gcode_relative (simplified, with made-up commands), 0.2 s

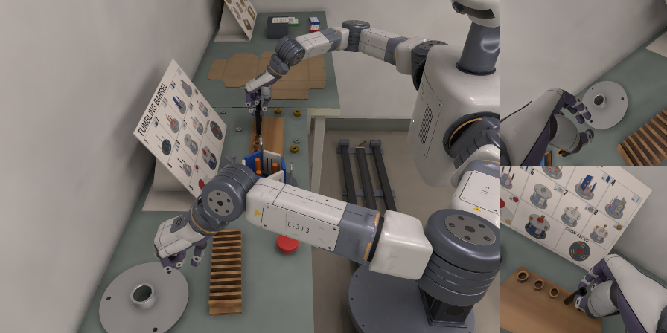R 571 -241 97, 0 16 -99, 100 1 0, 3, tips 15 33 124, 16 59 125, 7 44 71, -10 40 63, -21 39 57. L 650 418 175, 0 0 -100, -100 0 0, 17, tips 15 -31 124, 24 -62 125, 6 -63 125, -10 -40 66, -21 -39 60. Base. Camera 455 856 771, 11 -77 -63, -99 -10 -5

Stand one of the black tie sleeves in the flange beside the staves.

T1 G91 G1 X0.0 Y0.0 Z9.8 A0.0 B0.0 C0.0 S0.0
T1 M100 (thumb) 0.0 -6.4 2.3
T1 M100 (index) -1.0 5.9 2.3
T1 M100 (middle) 0.0 0.0 -1.0
T1 M100 (ring) 0.0 0.0 -1.0
T1 M100 (little) -0.4 0.6 -1.1
T2 G91 G1 X0.0 Y0.0 Z0.0 A0.0 B0.0 C0.0 S16.4
